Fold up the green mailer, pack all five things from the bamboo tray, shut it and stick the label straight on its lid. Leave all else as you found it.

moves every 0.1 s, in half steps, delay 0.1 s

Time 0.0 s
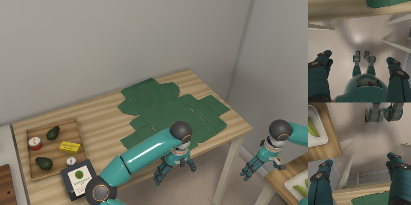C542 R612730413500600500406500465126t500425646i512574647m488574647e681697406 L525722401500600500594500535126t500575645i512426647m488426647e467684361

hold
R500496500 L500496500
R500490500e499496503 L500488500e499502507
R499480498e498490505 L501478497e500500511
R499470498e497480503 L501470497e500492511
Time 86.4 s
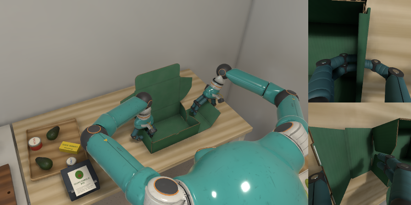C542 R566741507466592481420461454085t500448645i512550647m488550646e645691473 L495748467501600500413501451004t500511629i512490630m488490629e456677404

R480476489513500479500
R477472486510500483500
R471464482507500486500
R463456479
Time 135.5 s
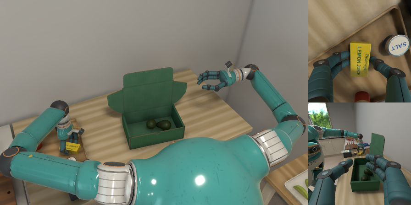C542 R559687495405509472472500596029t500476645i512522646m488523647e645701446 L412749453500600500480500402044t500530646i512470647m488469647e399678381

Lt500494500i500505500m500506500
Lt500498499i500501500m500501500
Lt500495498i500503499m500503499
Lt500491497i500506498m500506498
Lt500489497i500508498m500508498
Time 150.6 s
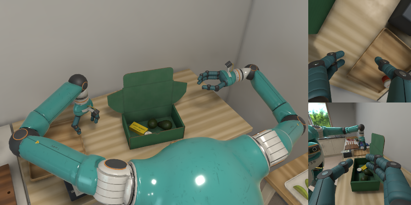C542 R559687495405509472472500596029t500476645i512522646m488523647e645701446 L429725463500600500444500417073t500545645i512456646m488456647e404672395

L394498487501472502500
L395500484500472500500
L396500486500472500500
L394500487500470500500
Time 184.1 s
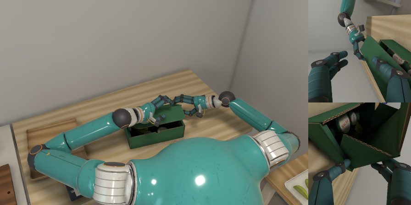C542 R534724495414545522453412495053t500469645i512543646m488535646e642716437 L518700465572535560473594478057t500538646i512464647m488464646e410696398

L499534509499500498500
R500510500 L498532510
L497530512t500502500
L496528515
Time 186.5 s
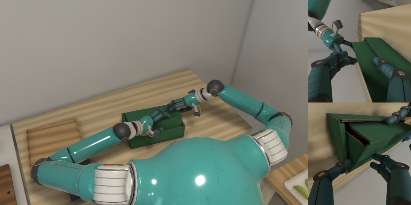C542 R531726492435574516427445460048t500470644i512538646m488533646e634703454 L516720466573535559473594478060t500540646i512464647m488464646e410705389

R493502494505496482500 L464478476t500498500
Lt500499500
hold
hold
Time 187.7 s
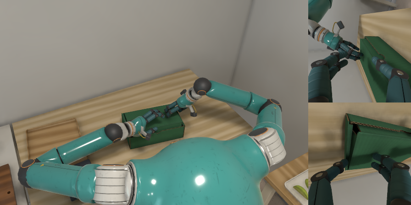C542 R531727490462588528418483445058t500463645i512539646m488536646e624695463 L510716462573535559473594478057t500538646i512464647m488464646e406700385

R498510496523494477500
R498510496524496485500
R500510496527496493500i500496500
R501508497525496498500
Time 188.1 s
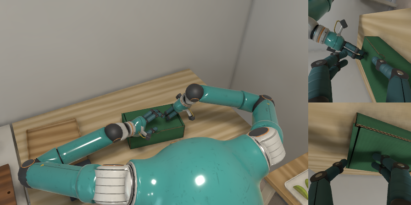C542 R530728489475587542420506440058t500462645i512538646m488536646e618693466 L510716462573535559473594478057t500538646i512464647m488464646e406700385

R499506498521496498500
R501508502512498497500i500497501
Ri500497501
hold
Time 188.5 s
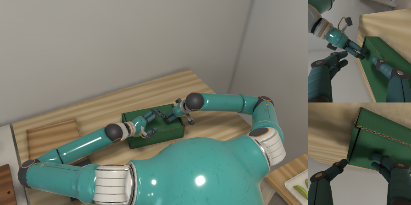C542 R530728488474581553422515440058t500462645i512537646m488536646e618694466 L510716462573535559473594478057t500538646i512464647m488464646e406700385

hold
R502486504
R501460502
R496436500i500500501
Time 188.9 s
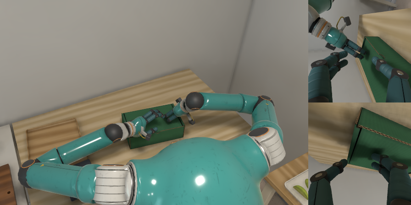C542 R530726489475581553422516440057t500462645i512535647m488536646e618694466 L510716462573535559473594478057t500538646i512464647m488464646e406700385

R497436499i500502500
R499460498
R500486500
hold
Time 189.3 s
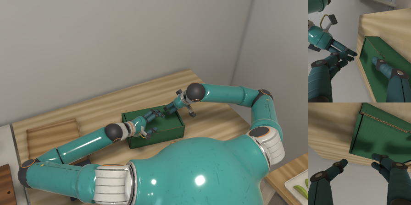C542 R530716489475581554422516440057t500462645i512537647m488536646e615688469 L510716462573535559473594478057t500538646i512464647m488464646e406700385

hold
B500500501
B496501508
B488502522
B479504538
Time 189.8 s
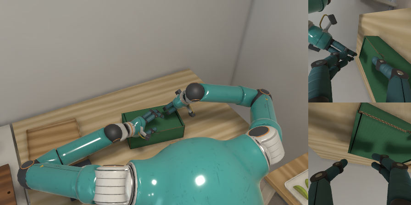C542 R527716487474581553423516438058t500462645i512537647m488536646e613688469 L507717460571535561474594477057t500538646i512464647m488464646e406700380

L499498494 B471505552
B465506562
B462506569
B461506572
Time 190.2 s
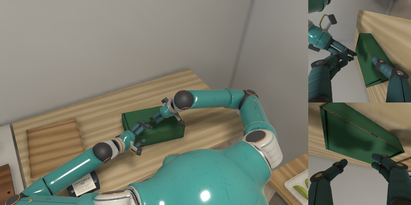C542 R510716472466581548433516427058t500462645i512537647m488536646e601688467 L495716442561535571477594473057t500538646i512464647m488464646e406699354

B462506571
B464506565
B469505556
B477504543
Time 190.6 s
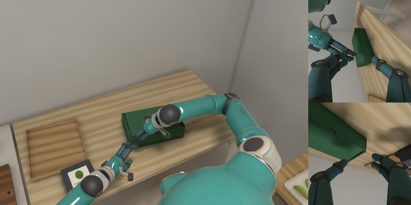C542 R492716448457581541449516415058t500462645i512537647m488536646e581688462 L483716416546535582483594470057t500538646i512464647m488464646e414699310

B485503529
B494501513
hold
hold
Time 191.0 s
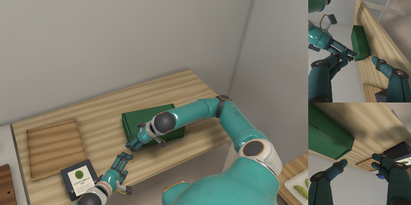C542 R487716439454581538456516412058t500462645i512537647m488536646e573688458 L481716406539535585485594468057t500538646i512464647m488464646e421700292

hold
hold
hold
hold
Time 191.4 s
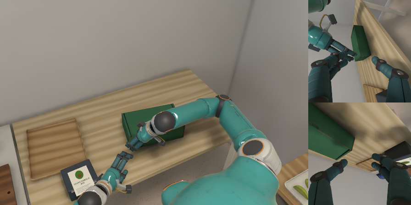C542 R487716439454581538456516412058t500462645i512537647m488536646e573688459 L481716407540535585485594468057t500538646i512464647m488464646e421700292

hold
R513500520484516503500 L477500477t500492500i500508500m500507500
R526502539470532506500 L453502451502498499500t500488500i500512500m500512500
R532502549462540508500 L434504433505488496500t500488500i500512500m500512500
R533504547462538508500 L430510428508476492500t500496500i500503500m500503500
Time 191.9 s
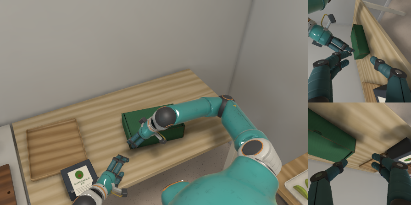C542 R490716443457584534446506416058t500462645i512537647m488536646e577688459 L476716402539535585486594469046t500532646i512469647m488469646e420694285

R530502544466534506500 L435520435511470491500t500491498i500507499m500506499
R525502537472530506500 L443528444510466489500t500496500i500503500m500503500
R525502537472532506500t500507500i500493499m500494500 L446538449512464488500i500504500m500504500
R529502542467534505500t500512500i500488499m500488500 L444554457512462488500t500493498i500506499m500505499
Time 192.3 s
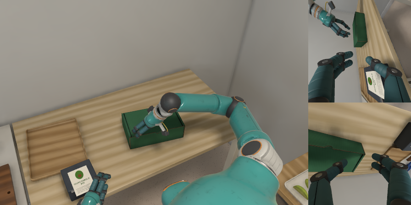C542 R497717453460589521425481437057t500462645i512537647m488536646e589690459 L460720387521525595500597474028t500522645i512478646m488477646e434702257

R531504547464538507500t500512500i500488500 L449566463511466491500t500500501i500501500m500500501
R532504549462538508500t500512500i500489500m500488500 L462560473507480495500t500501501m500500501
R532504549464538507500t500505499i500496500m500496500 L477544486501492497500t500503501
R532504549464538507500t500501500i500499500m500499500 L489522496m500501500
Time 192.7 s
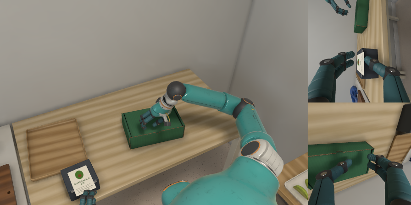C542 R503717461459591510414465463033t500475645i512525646m488525646e596691458 L451731381504518598509598481025t500521645i512480646m488478647e447713249

R534506548462540508500t500503499i500498499m500498499
R534504548462540508500t500516495i500488497m500488497 L500500500
R533504547464538507500t500503500i500496500m500496500
R533504547463538505500t500508497i500492498m500493498
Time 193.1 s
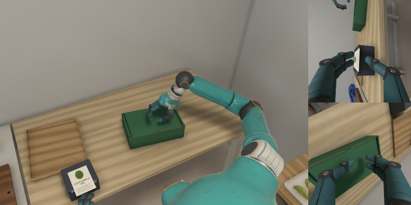C542 R510718473454589495411455505015t500485643i512517645m488517645e605693455 L450734380503519598510598481026t500522645i512479646m488479647e448713249

R533506547463538505500t500494503i500503502m500503502
R533506547464538507500
R533506547464538507500
R533506547462540508500
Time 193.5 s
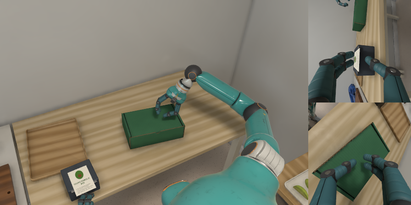C542 R518719482447584485420457542019t500482645i512518646m488518646e609694454 L450734380503519598510598481026t500522645i512479646m488479647e448713249

R533506547462540508500
R533506547464538507500
R532504543466536506500
R529504537467534505500
